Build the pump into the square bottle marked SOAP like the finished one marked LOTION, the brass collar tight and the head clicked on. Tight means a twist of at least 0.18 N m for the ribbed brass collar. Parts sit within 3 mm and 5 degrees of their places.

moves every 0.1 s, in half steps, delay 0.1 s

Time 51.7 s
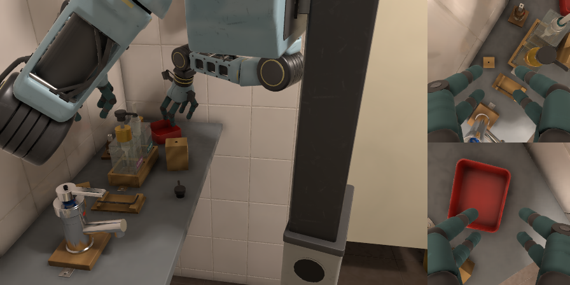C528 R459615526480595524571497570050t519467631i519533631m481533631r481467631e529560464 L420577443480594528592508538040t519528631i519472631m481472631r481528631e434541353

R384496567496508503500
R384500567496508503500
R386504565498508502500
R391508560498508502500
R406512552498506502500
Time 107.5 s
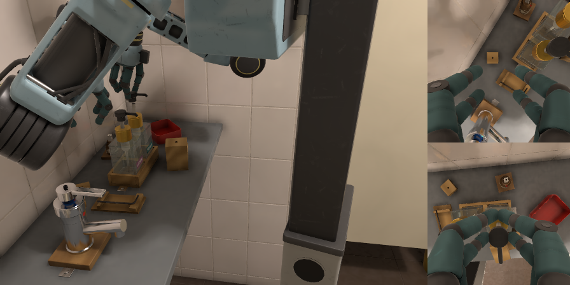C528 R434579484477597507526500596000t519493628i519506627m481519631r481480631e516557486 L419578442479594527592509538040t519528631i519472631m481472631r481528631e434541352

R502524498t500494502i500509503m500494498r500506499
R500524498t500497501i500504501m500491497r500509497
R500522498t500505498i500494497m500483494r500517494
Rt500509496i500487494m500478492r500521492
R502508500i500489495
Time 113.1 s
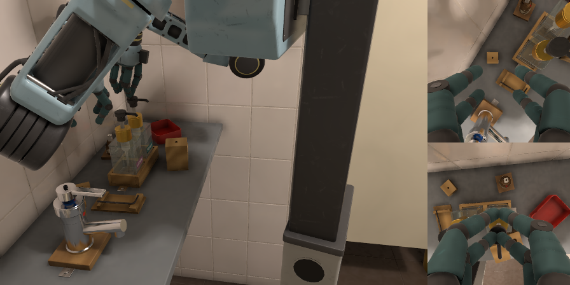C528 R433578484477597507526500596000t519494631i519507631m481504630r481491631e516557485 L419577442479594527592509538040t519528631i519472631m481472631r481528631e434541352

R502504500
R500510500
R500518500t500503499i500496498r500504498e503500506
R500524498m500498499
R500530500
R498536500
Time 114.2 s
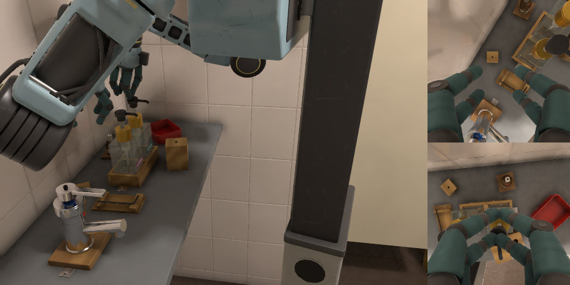C528 R433579484477597506526500597000t519494630i519507631m481502627r481491629e515557486 L420577441479594527592509539040t519528631i519472631m481472631r481528631e434542352

R499534504m500501502r500503500
R495534505
R491534507r500502501
Ri500497498
R495534505t500502499m500502502r500502501
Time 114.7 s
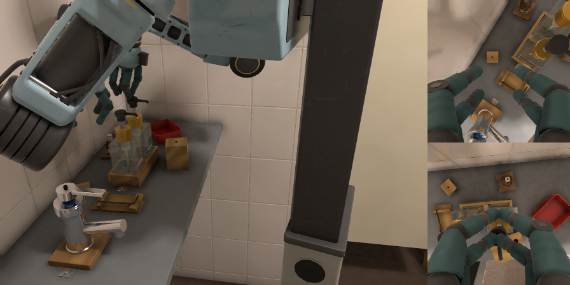C528 R433580484477597506526500597000t519494630i519507631m481502626r481491628e514557486 L420577441479594527592509539040t519528631i519472631m481472631r481528631e434542352

R497534504r500501501
R499534504
R501524504m500502503
R503506504
R504496503r500500502
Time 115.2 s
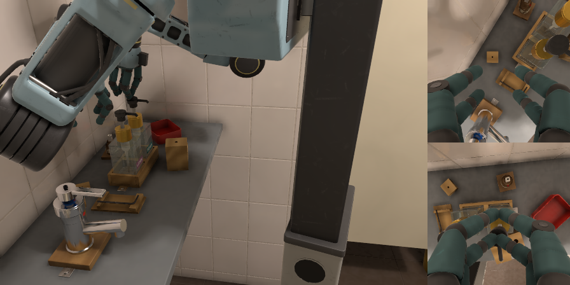C528 R433580484478597506526500597000t519494630i519507630m481503626r481491628e515557486 L419577441479594527592509539040t519528631i519472631m481472631r481528631e434542352

R504490503m500503503
R504488501
hold
Rm500501500
Rm500499500r500502499
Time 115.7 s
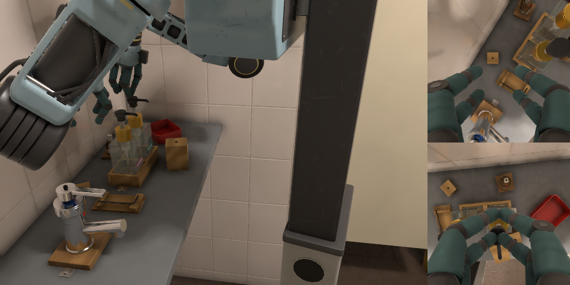C528 R433578484477597507526500596000t519494630i519507630m481505629r481490630e515557486 L419577442479594527592509538040t519528631i519472631m481472631r481528631e434542352

Rt500499501i500501501m500503502r500499502
hold
R502502500i500500501m500501502r500500502
R500508500i500499500m500499501r500503500
R500514500t500501500i500498500r500505500
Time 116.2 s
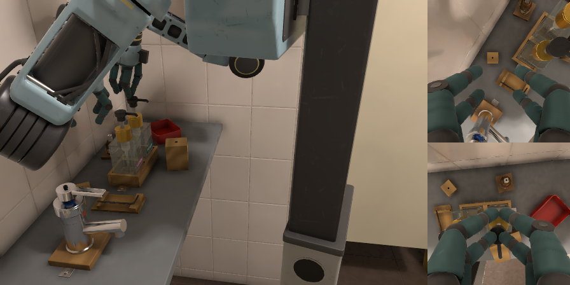C528 R433578484476597507526500596000t519493631i519508631m481507631r481490632e516557486 L419577442479594527592509538040t519528631i519472631m481472631r481528631e434542352

R500524500t500500499i500499499m500500499r500502499
R498532500t500504498i500494497m500496498r500506497
R498538500t500507496i500489494m500490495r500511494
R498540500t500508497i500487494m500488496r500512495
R502530500t500502500i500497499m500497500r500502500
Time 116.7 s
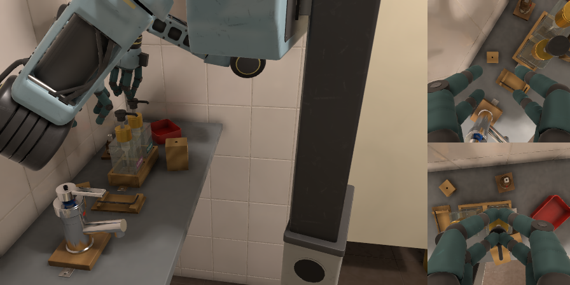C528 R433580484477597507526500596000t519494630i519506630m481506629r481494629e516557485 L419577441479594527592509538040t519528631i519472631m481472631r481528631e434541352

R504530501t500501500r500501500
R504530499t500501499m500498500
R504530499
R502530500r500501501
R498528502
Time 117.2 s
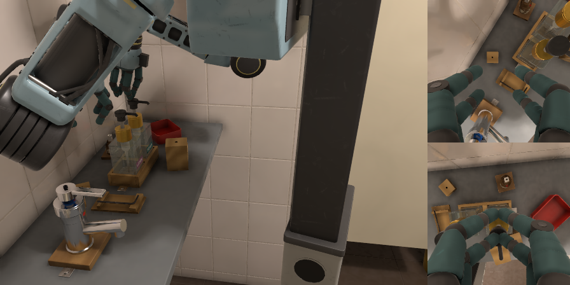C528 R433580484477597507526500596000t519493630i519506631m481506628r481494628e516557485 L419577441479594527592509538040t519528631i519472631m481472631r481528631e434542352

R494528503m500498501r500500501
R492528503
R494528503m500499501
R498528502r500500501
R500528500
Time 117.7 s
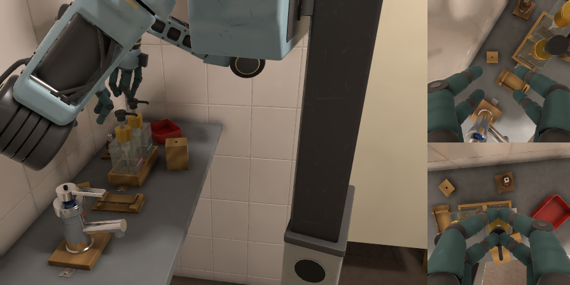C528 R433581484477597507526500596000t519493630i519506631m481506628r481494628e515557485 L420577441479594527592509538040t519528631i519472631m481472631r481528631e434542352

R502524500r500499501
R502510500
R504492499
R504486499m500500501
R504482499m500500501
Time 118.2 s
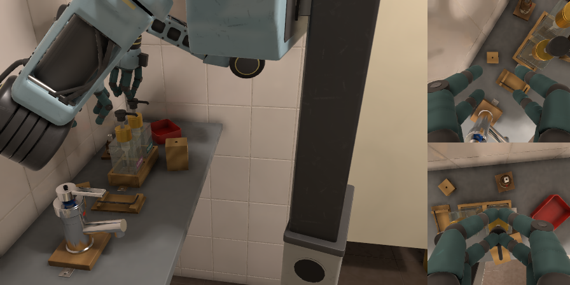C528 R433580484478597506526500596000t519493630i519506631m481507629r481492629e515557485 L419578442479594527592509538040t519528631i519472631m481472631r481528631e434542352

R504484499
hold
Rm500499500
Rr500502500
Rm500498500
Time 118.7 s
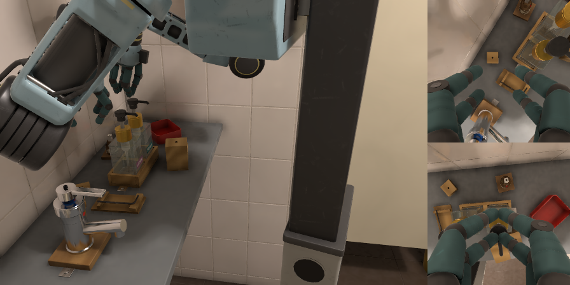C528 R433578484476597507526500596000t519493630i519506631m481507629r481492629e515557485 L419577442479594527592509539040t519528631i519472631m481472631r481528631e434542352

Rt500502499
R506486499500500502500t500499500i500500499m500501500r500499500e501496508
R515466496499500506500t500486502i500513501m500514502r500487502
R531444494498500512500t500473501i500528501m500528502r500473502
R554430491500500518500t500472500i500530500m500530501r500471501
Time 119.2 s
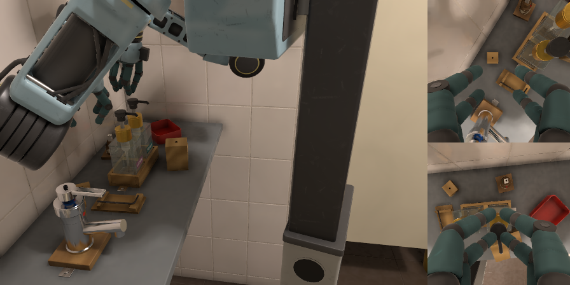C528 R435574484474596506526501596022t519480632i519517632m481518631r481481631e516557486 L419577442479594527592509538040t519528631i519472631m481472631r481528631e434541352

R568436489501498520500
R568456489502498518500i500511499r500490499
R552478491500498514500i500504500m500504500
R531492494m500501500r500499500
hold
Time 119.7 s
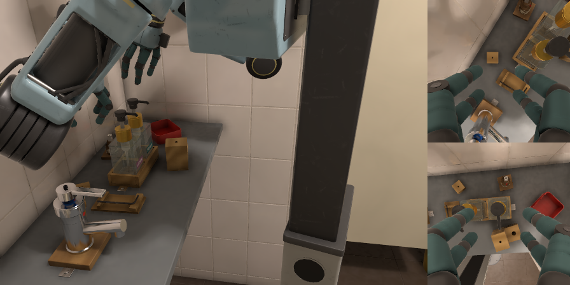C528 R445565482463593506525504597061t519461631i519538631m481539631r481462631e528558486 L419577442479594527592509538040t519528631i519472631m481472631r481528631e434541352

Rm500499500
hold
hold
hold
hold
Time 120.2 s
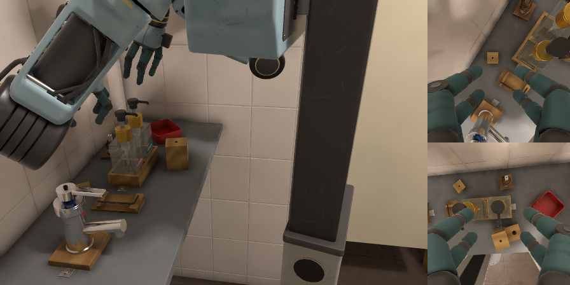C528 R446566482463593506525504597061t519461631i519539631m481538631r481461631e529558486 L419577442479594527592509538040t519528631i519472631m481472631r481528631e434541352

hold
hold
hold
hold
hold
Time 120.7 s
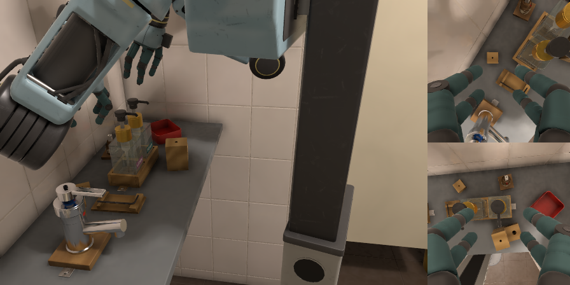C528 R446566482463593506525504597061t519461631i519539631m481538631r481461631e529558486 L419577442479594527592509538040t519528631i519472631m481472631r481528631e434541352

hold
hold
hold
hold
hold
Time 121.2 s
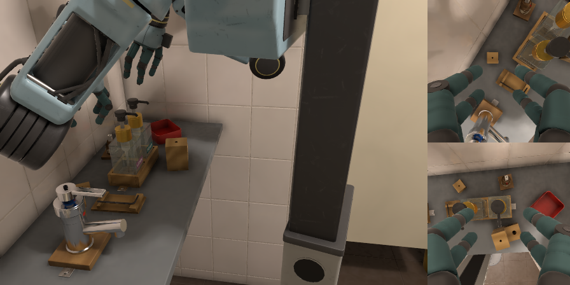C528 R446566482463593506525504597061t519461631i519539631m481538631r481461631e529558486 L419577442479594527592509538040t519528631i519472631m481472631r481528631e434541352

done
